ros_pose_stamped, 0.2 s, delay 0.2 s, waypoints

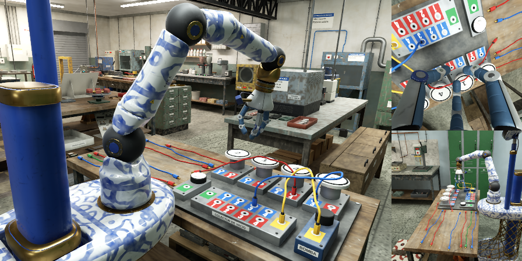R 457 -163 1110, -1 20 -98, 77 63 12, 29, tips 0 -23 147, 19 11 147, -19 11 147. Base. Camera -370 -605 1363, 74 62 -26, 64 -76 3
pose: {position: {x: 0.4566, y: -0.1635, z: 1.1101}, orientation: {x: -0.423, y: -0.900, z: -0.091, w: 0.047}}
gripper: {position: 0.0289}
thumb: {thumb_x: 0.0000, thumb_y: -0.0227, thumb_z: 0.1469}
index: {index_x: 0.0191, index_y: 0.0113, index_z: 0.1466}
middle: {middle_x: -0.0195, middle_y: 0.0112, middle_z: 0.1470}
base: {forward: 0.0000, left: 0.0000, turn_left: 0.000}

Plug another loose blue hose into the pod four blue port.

pose: {position: {x: 0.4382, y: -0.0697, z: 1.0671}, orientation: {x: -0.295, y: -0.954, z: -0.034, w: 0.050}}
gripper: {position: 0.0292}
index: {index_x: 0.0190, index_y: 0.0113, index_z: 0.1466}
middle: {middle_x: -0.0194, middle_y: 0.0112, middle_z: 0.1470}
base: {forward: -0.0003, left: 0.0000, turn_left: 0.000}
